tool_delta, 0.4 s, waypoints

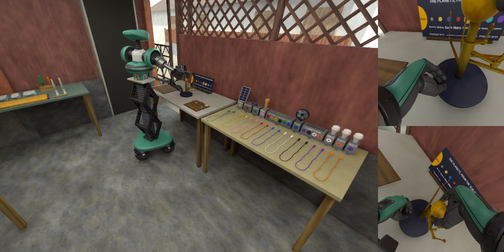R -47 645 2206, -1 100 0, 47 0 88, 33, tips 13 13 125, 16 77 125, 7 44 66, -9 40 59, -22 39 53. L -109 818 2217, 49 85 -20, -37 0 -93, 6, tips 15 -36 124, 24 -57 125, 6 -58 125, -10 -41 66, -22 -39 60. Base. Camera 1659, -1 53 85, 100 1 0

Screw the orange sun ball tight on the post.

R497503502500501409502t501500500i499503500m500500506r499501504l500500504 L491499510499499499508t501500501i500500501m499484507r500500500l500500500 B500500500
